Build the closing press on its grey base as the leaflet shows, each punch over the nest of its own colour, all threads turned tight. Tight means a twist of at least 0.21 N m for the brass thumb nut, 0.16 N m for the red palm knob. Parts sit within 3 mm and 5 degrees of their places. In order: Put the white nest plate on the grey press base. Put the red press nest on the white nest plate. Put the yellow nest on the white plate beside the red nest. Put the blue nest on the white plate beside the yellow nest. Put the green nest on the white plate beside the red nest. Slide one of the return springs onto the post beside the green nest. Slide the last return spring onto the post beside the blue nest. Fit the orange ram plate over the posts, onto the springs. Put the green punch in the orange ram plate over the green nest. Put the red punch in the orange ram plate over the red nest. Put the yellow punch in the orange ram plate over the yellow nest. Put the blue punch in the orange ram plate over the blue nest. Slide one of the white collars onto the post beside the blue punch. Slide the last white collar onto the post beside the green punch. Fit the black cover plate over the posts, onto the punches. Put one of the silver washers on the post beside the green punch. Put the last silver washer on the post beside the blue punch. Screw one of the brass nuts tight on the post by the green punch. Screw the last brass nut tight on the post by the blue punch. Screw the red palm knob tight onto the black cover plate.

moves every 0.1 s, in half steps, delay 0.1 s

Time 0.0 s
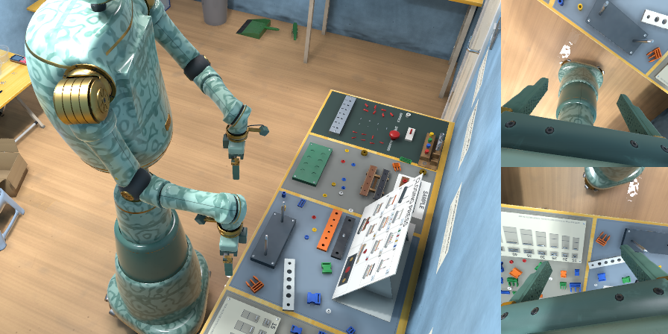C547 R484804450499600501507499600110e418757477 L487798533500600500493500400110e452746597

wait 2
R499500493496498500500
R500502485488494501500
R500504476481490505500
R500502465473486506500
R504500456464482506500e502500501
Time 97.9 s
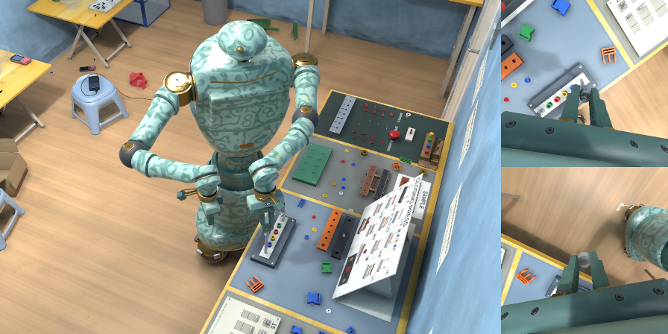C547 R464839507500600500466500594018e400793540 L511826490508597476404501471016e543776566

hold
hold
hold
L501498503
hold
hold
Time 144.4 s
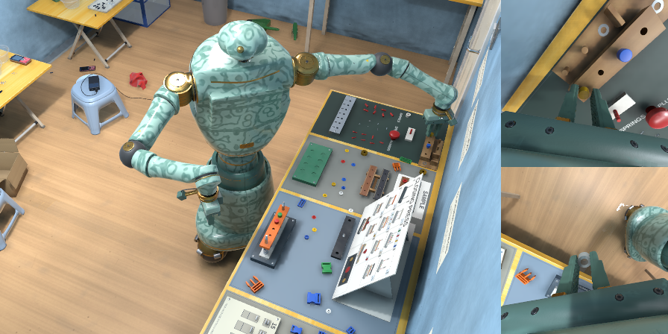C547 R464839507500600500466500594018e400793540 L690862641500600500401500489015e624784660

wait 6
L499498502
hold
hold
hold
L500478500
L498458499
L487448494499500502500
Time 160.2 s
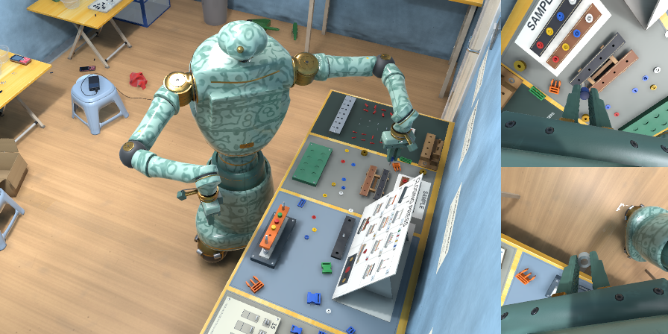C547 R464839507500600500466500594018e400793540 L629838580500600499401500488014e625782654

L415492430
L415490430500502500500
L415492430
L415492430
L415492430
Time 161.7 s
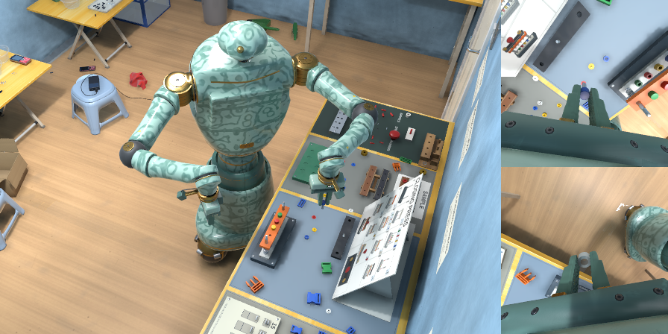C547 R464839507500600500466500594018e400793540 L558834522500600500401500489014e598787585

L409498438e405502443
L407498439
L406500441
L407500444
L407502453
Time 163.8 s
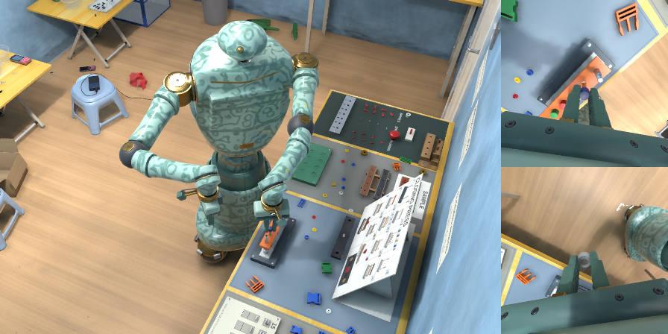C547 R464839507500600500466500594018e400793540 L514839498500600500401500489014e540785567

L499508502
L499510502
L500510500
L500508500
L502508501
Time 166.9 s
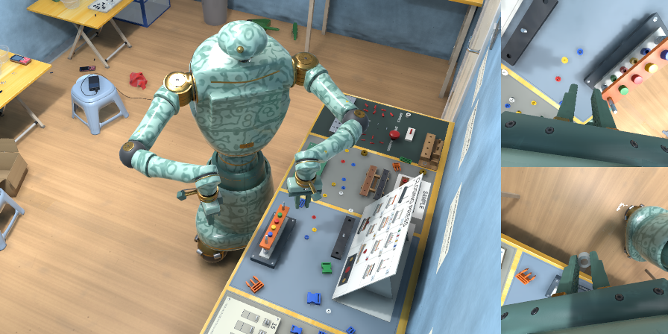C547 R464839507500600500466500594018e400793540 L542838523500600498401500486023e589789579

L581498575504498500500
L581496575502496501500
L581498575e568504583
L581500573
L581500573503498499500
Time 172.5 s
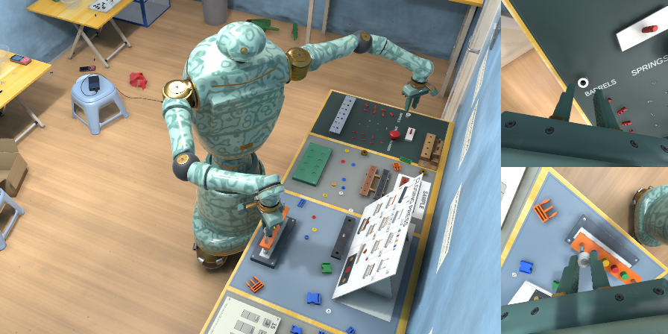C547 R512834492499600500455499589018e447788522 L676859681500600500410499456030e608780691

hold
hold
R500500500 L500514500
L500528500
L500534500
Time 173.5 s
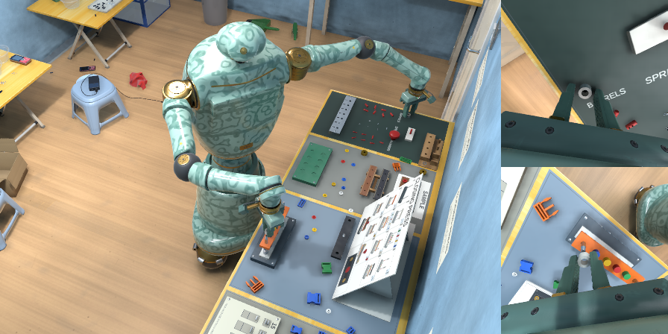C547 R513834492500600500455500589018e448789522 L676869682500600500410500456030e611783686

hold
L500498500500500500470
L500500500
hold
hold
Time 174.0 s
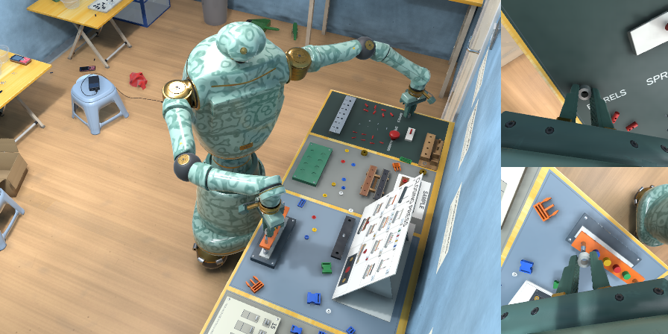C547 R513834492500600500455500589018e448789522 L676870682500600500410500456019e611783686

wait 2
R496510498
R493520497
R495524498
R498526499
R500536500
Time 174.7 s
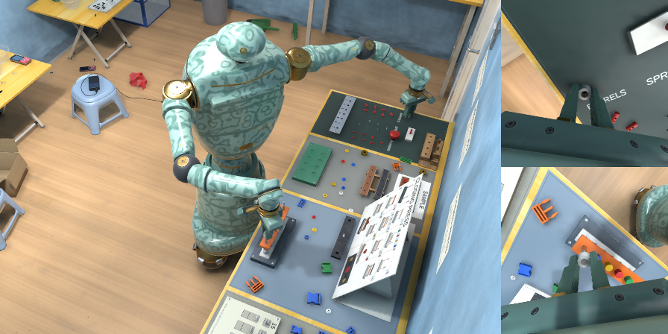C547 R512838492500600500455500589018e447791522 L676870682500600500410500456019e611783686

R502542501
R500536500
R500524500
R499512502
R499502502
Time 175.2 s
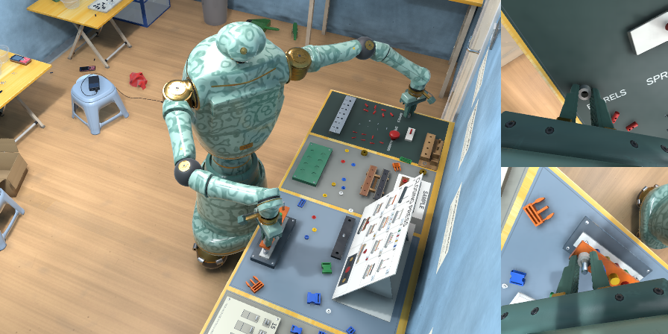C547 R512847492500600500455500589018e447796524 L676870682500600500410500456019e611783686

hold
hold
R499502502500502500510
R499502502500502500509
R500498500500500500500
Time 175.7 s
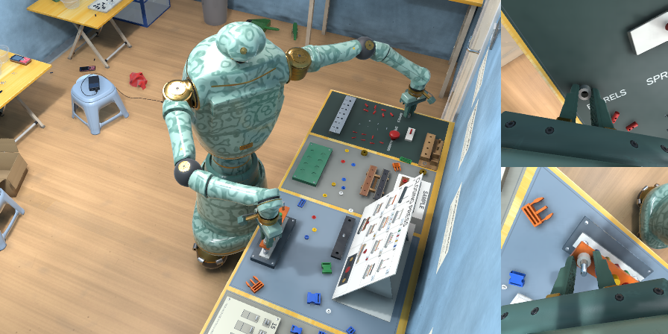C547 R512848492500600500455500589028e447797524 L676870682500600500410500456019e611783686

hold
R500490500 L498488499
R497476501 L496470498
R486468498 L486450487
R466472492 L467436470
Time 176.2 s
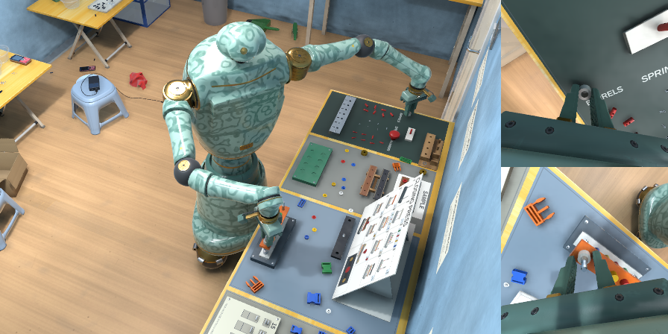C547 R512845492500600500455500589027e447795523 L675866681500600500410500456019e610782688

R442476488 L451432452e463476558
R419478486 L438442442499502502500
R407480494 L432454435
R404486510 L428464431
R406492531 L425470428499502502500
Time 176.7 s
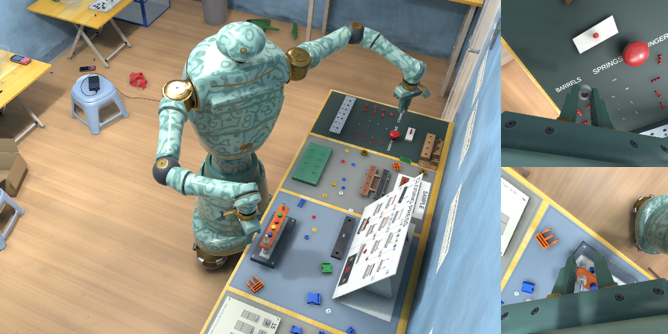C547 R492839489500600500455500590027e430792521 L661850666501600500410501457019e601775701

R412500551 L425474428e488490512
R426508564 L424478429e492494508
R442518568 L423480427e501494498
R460524557 L423482427499502502500e505496493
R477528533 L424484425e514502484
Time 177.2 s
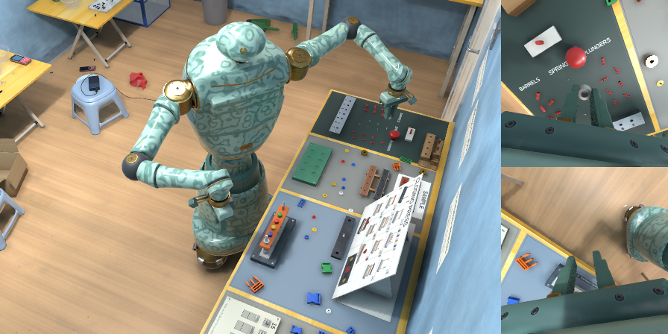C547 R472840504500600499455501589027e405792526 L640843647501600500409501458019e598771704

R491522516 L424488425498502504500
R498510505 L424488425
L423488427501502503500
L423490427
L423490427499502502500
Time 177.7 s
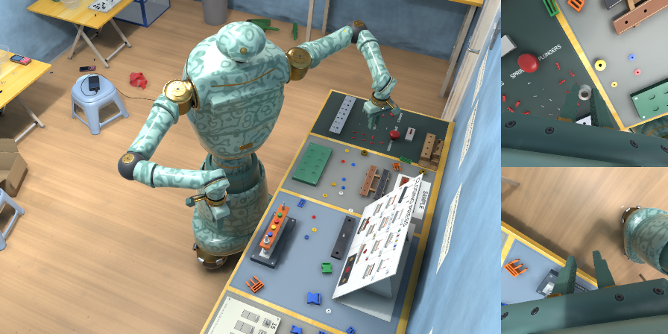C547 R470844507500600500455500589027e401794528 L620839627501600500409501459019e603772698

L425490428
L425492428499502502500
L425494428
L424492425
L425492428500502500500e527534398
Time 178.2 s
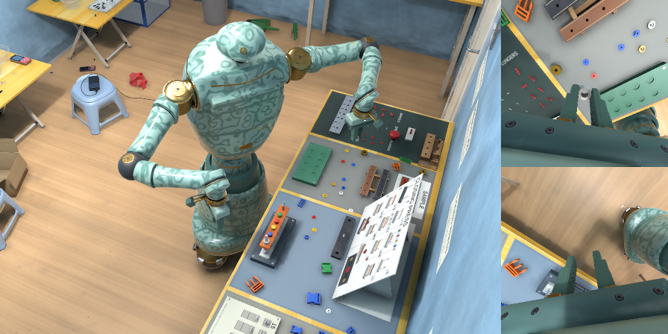C547 R470844507500600500455500589027e401794528 L599837606500600500408500461019e613780680

L425494428e521526393
L425494428e512526389
L425496428499502502500
R499500502 L425496428
L425498428
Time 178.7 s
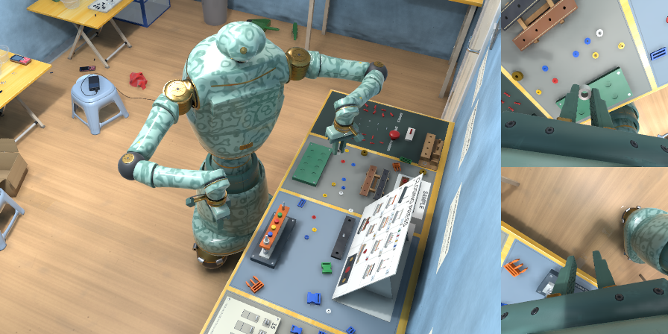C547 R470844507500600500455500589027e401794528 L579836586500600501407500463019e618788650

L425498428
L423498427497502501500
L424500429
L428502431
L433504433499502502500e451510417
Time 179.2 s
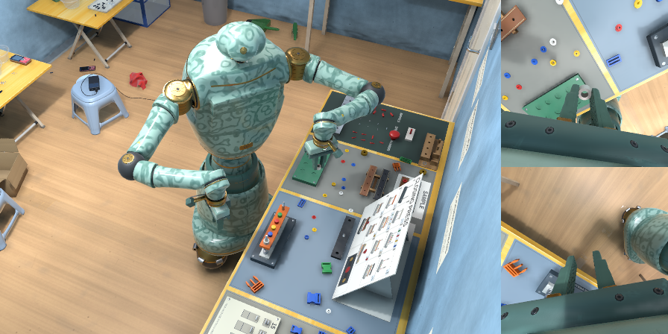C547 R470844507500600500455500589027e401794528 L558836566500600500407500464019e610789619

L445506447e458514438
L463510466e469512460
L480508480498500499500e483508479
hold
hold
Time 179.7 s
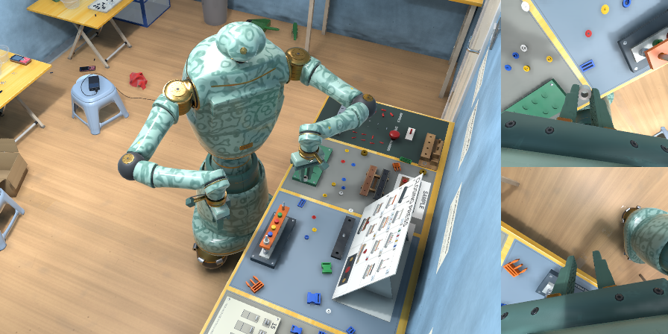C547 R470844507500600500455500589027e401794528 L547837555500600500407500465019e600791604

hold
hold
B501500499
B505498497
B510496495
B514494492
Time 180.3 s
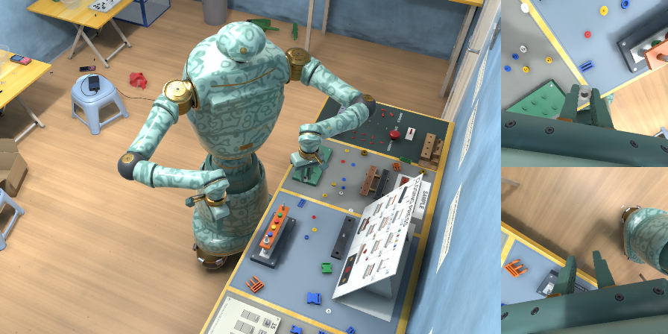C547 R470844506500600500456500590027e401794527 L547837554500600500406500465019e600792602

B517493490
B519492489
B519492489
B518492490
B516493491
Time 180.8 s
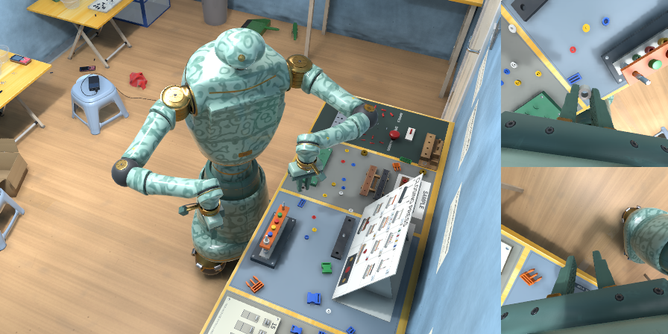C547 R466844497500600500459500591027e397794520 L544838543500600500405500468019e599792588

B512495493
B507497495
hold
hold
hold
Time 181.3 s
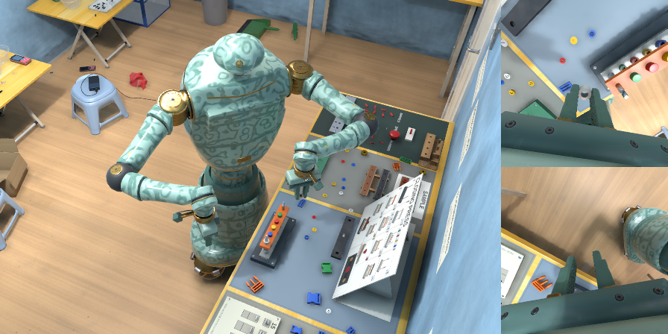C547 R462844490500600500461500592027e394794516 L542838534500600500404500471019e598792579

hold
hold
L493486497
L483474490
L466472478
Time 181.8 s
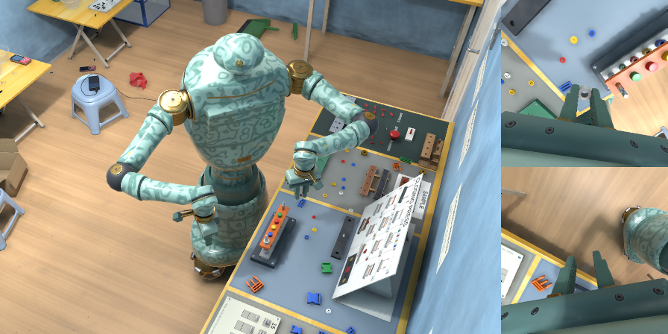C547 R462844491500600500461500592027e394794516 L541837534500600500404500470019e598791578

L452474470500502500500
L448482468
L452494470
L467506481e468512477
L483512490
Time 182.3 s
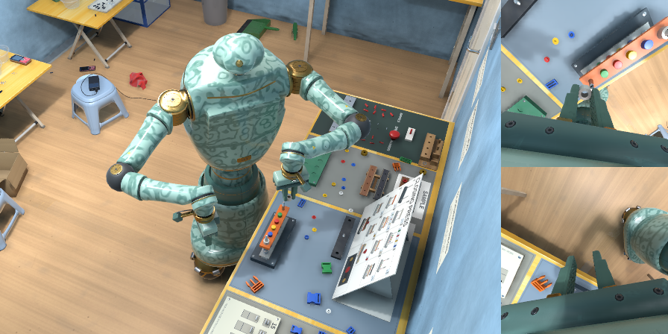C547 R462844491500600500461500592027e394794516 L529831526500600500404501471019e587785568

L493508497
L498502499
hold
hold
L499506513
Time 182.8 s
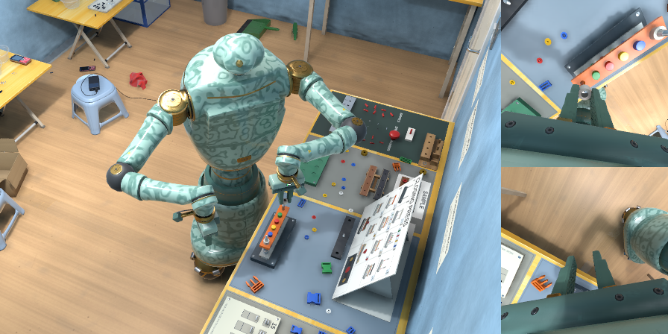C547 R462844491500600500461500592027e394794516 L527833524500600500404500471019e585788567

L497516523
L496522518
L498526505
L499538502
L499546502
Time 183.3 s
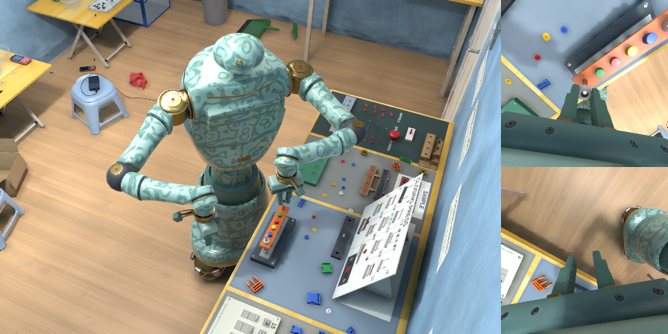C547 R462844491500600500461500592027e394794516 L527839527500600500404500471019e586791568

L499538502
L500526500
L500514500
hold
hold
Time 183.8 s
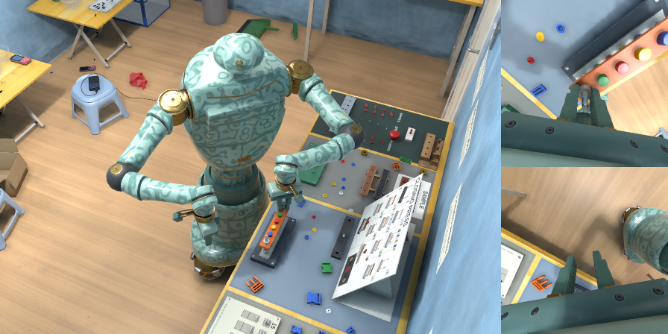C547 R462844491500600500461500592027e394794516 L526846527500600500404500471019e586797569

L500500500
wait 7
L500500500500500500510
L500500500500500500508
hold
L499488502
L500474500
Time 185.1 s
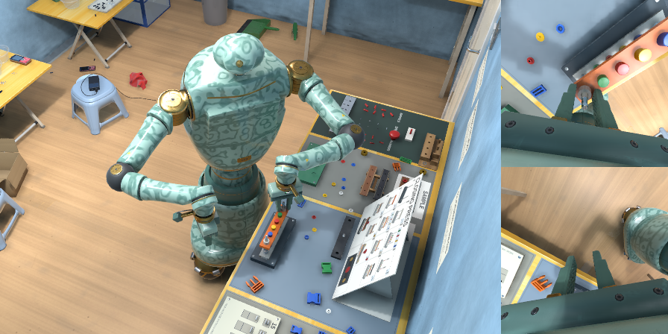C547 R462844491500600500461500592027e394794516 L527847527500600500404500471027e586797569

L506468485500504500500
L515472461500510500500
L538480444500518500500
L565492441500526500500
L588504454498534499500e516524518
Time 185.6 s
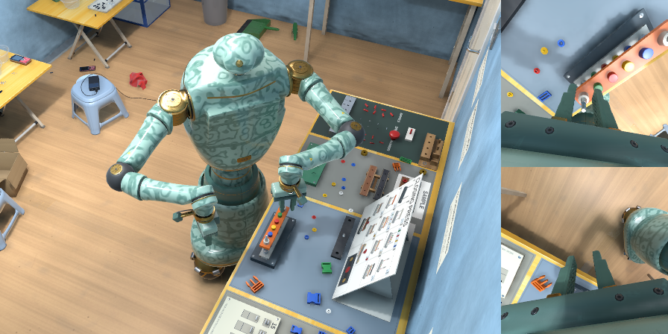C547 R462844491500600500461500592027e394794516 L531840520500600500402500479027e585793568

L600516472498536499516e526534529
L603524491500536500500e534534537
L603528499500536500500
L603532504498534499500
L600536507498532499500
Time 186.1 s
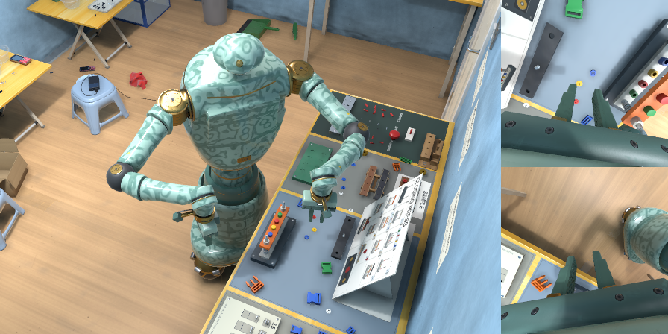C547 R462844491500600500461500592027e394794516 L557845513499600501401499512029e592800575

L593542506499532497500
L582548501501528498500
L560546498500520500500
L534538497498512499500
L513522499499506497500
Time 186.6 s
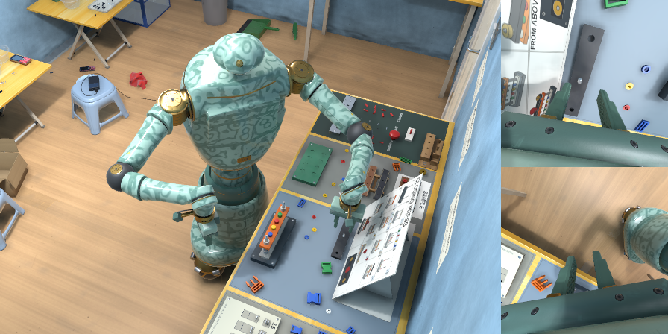C547 R462844491500600500461500592027e394794516 L581857513499600501407499538043e596808584

L502508501
hold
hold
L498500499
L496512500
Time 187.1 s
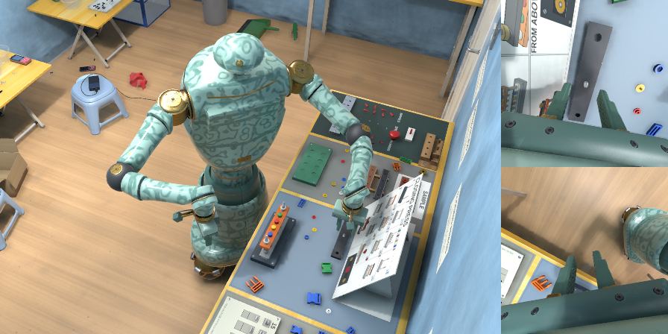C547 R462844491500600500461500592027e394794516 L582860513500600500408500540043e596810584

L496526500
L496534500
L497534501
L499530502
L500522500
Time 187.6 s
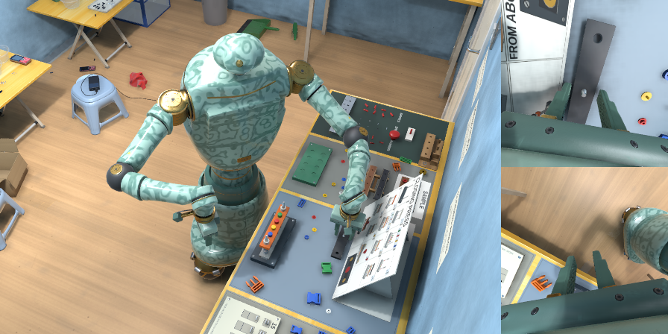C547 R462844491500600500461500592027e394794516 L581868513500600500408500540043e594813584

L500510500
L499502502
hold
L499498502499500502460
L500498500499500502460
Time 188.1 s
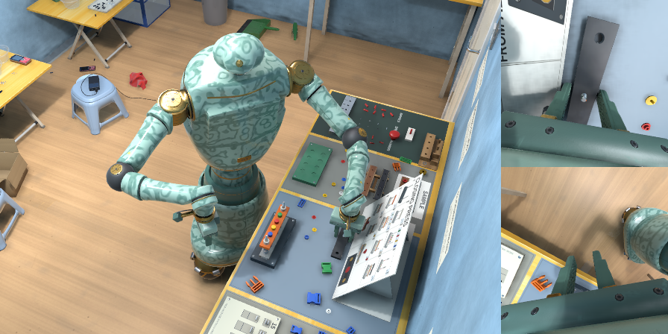C547 R462844491500600500461500592027e394794516 L581870513500600500408500540043e593814584

L500498500500500500460
hold
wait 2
L497478501
L493454501
L475434502
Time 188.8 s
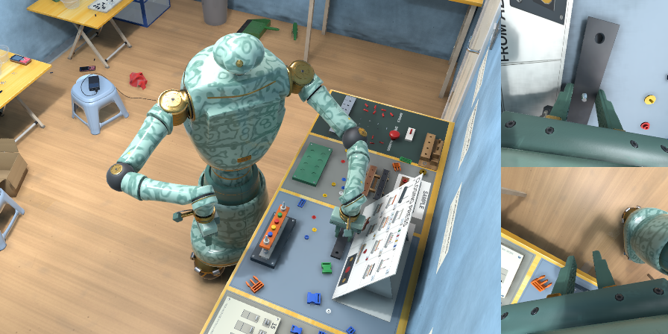C547 R462844491500600500461500592027e394794516 L581870513500600500408500540035e594814584

L453422503
L433422503
L420430504
L411438503e483470469
L409442504e477470464
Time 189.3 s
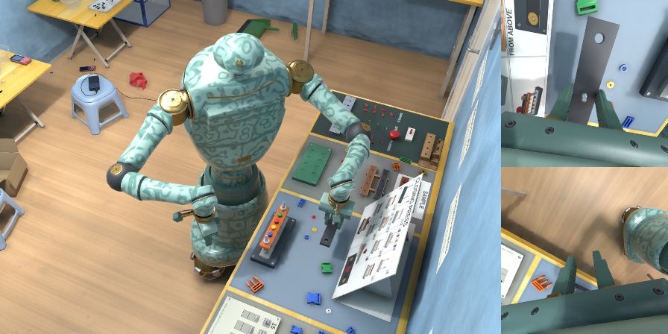C547 R462844491500600500461500592027e394794516 L568850513500600500408500540035e595805580

L406446505
L404450506
L402456505
L400458504
L400462504e450470460
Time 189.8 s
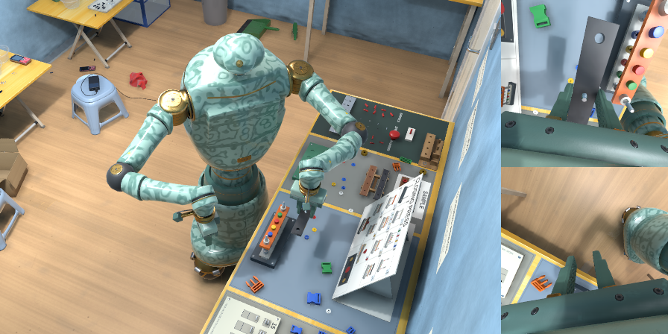C547 R462844491500600500461500592027e394794516 L542836514500600500408500540035e587795570

L402468505e444476462
L404478506e443480466
L412490505e444488473
L439504504
L468512503
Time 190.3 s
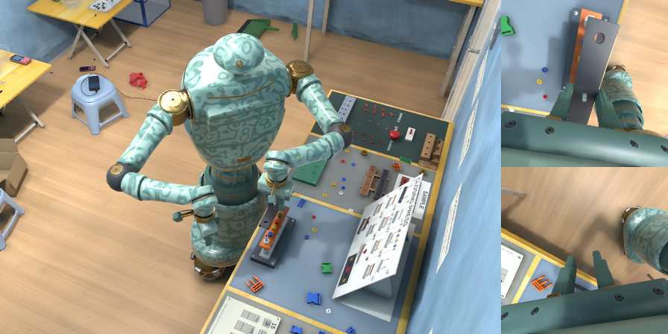C547 R462844491500600500461500592027e394794516 L516830515500600500408500540035e571788559

L487510501
L496502500
hold
hold
L516502489
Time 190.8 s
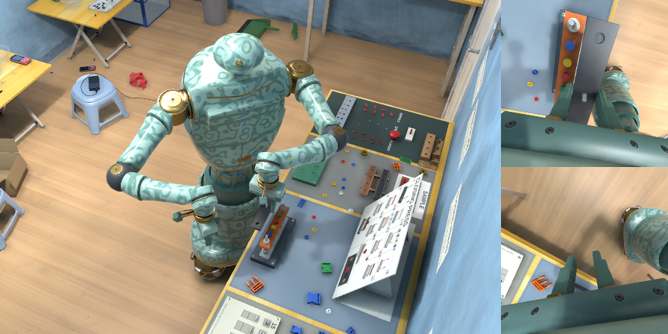C547 R462844491500600500461500592027e394794516 L511832515500600500408500540035e568790558

L529506478
L535512474
L533518475
L520518485
L506514496
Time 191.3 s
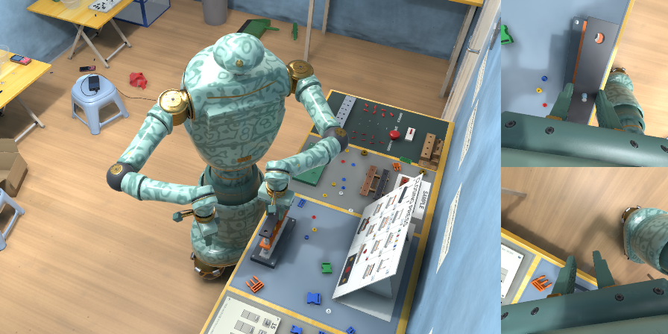C547 R462844491500600500461500592027e394794516 L519835510500600500408500540035e570792559

L500512500
L499512502
hold
hold
hold
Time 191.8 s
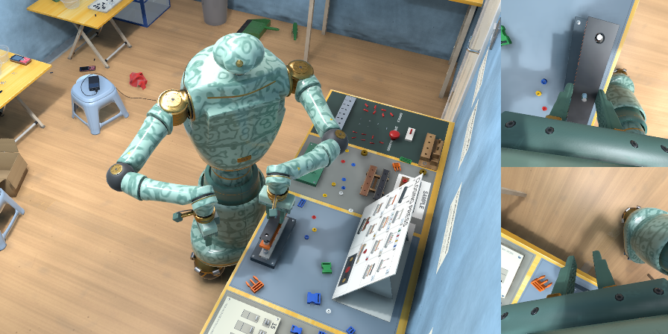C547 R462844491500600500461500592027e394794516 L519838509500600500408500540035e570795560

L499506502
L500516500
L502518501
L501514503
L499512502
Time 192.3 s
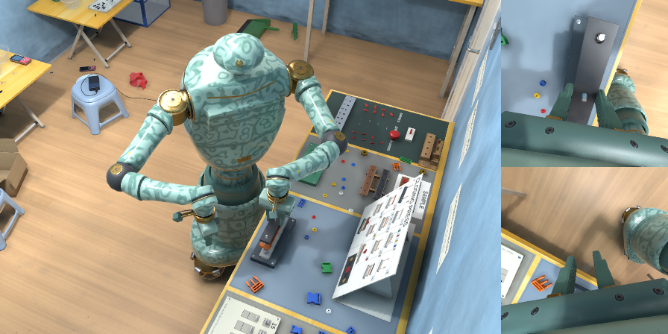C547 R462844491500600500461500592027e394794516 L519842509500600500408500540035e569797560

L499514502e497518503
L501508503
hold
hold
L499498502
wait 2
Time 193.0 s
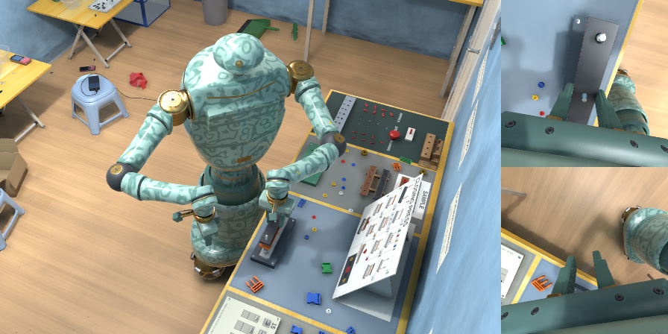C547 R462844491500600500461500592027e394794516 L519844509500600500408500540035e569800561

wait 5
L499498502500500500510
L499498502500500500508
hold
hold
L502496501
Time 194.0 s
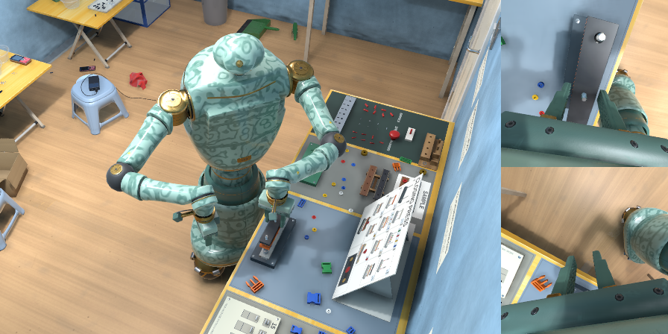C547 R462844491500600500461500592027e394794516 L519844509500600500408500540043e569800561

L504480502500498500500
L512464507500496500500
L539462520497490501500
L567468532497484501500
L590478540497480501500
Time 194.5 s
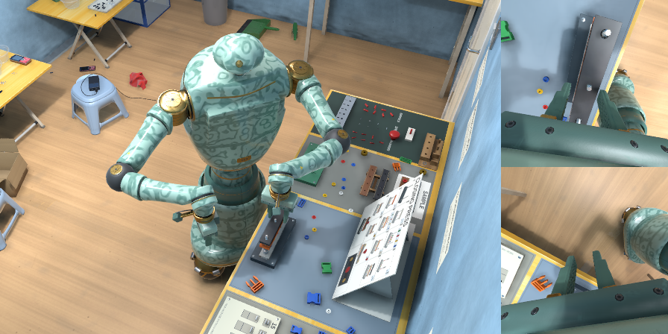C547 R462844491500600500461500592027e394794516 L523838511500600499407500536043e574795562

L597486543497476501500e586496558
L600494546497476501500e583504565
L602500547497476501500e580504572
L604504548497474501500e573502578
L600504546497476501500e563502580
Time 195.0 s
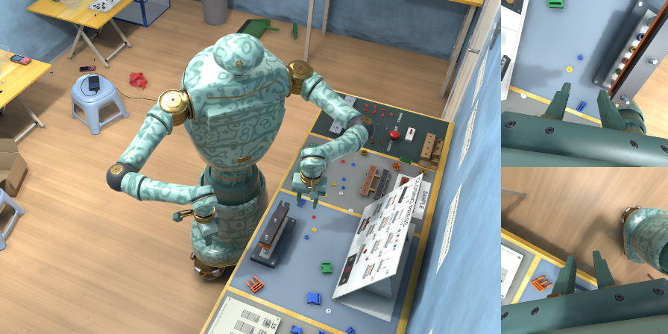C547 R462844491500600500461500592027e394795516 L549835522499600495401500516043e597794578

L600506551498476499500e557502584
L600506551496476498500e551502588
L598508550496476498500e544502589
L597508552496476498500
L597508554496476498500
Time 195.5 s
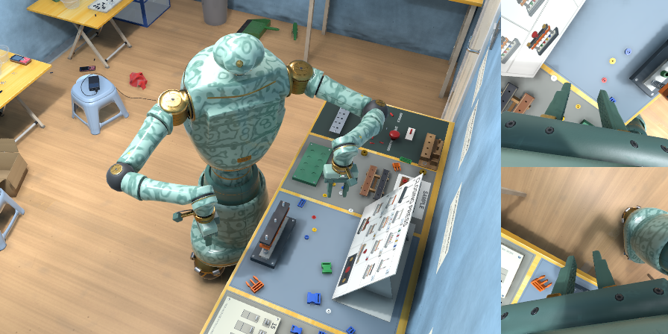C547 R462844491500600500461500592027e394794516 L576836536500600491400500493043e612795602

L596510555498474499479
L596512555498474499500
L594512555496476498500
L593510556496476498500
L593510561496476498500
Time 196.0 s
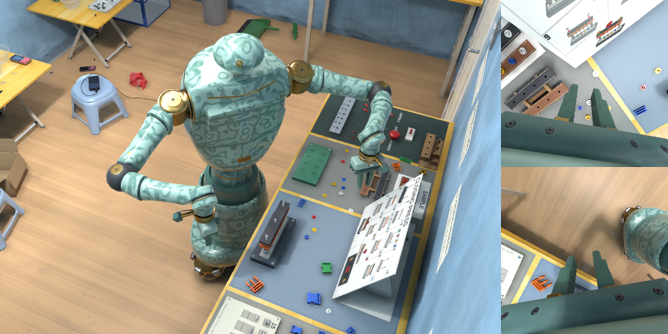C547 R462844491500600500461500592027e394794516 L600839549503599489404500472022e618792627

L592512560496476498500
L592514560497476497500
L591512562497476497500
L590512564497476497500
L587514565497476497500
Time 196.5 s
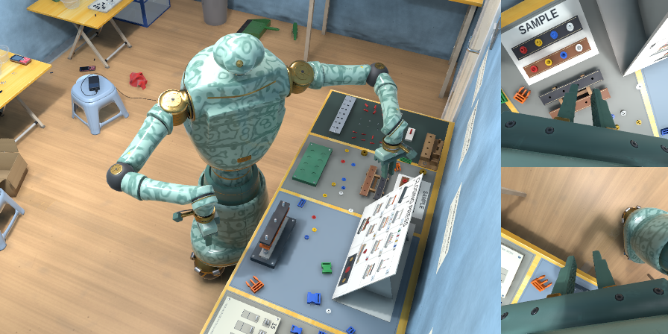C547 R462844491500600500461500592027e394794516 L625843565507599487413500451022e617785647

L588516567497476497500
L587516567495476496500
L586514568495476496500
L585514570497476497500
L585516570497476497500
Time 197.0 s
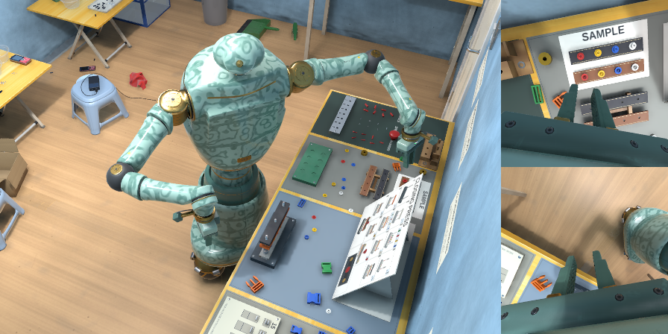C547 R462844491500600500461500592027e394794516 L652848585514598485428500430022e615779657

L583518569497476497500
L582518571499476497500
L580518570500476496500
L580520570498476495500
L575522568498478495500
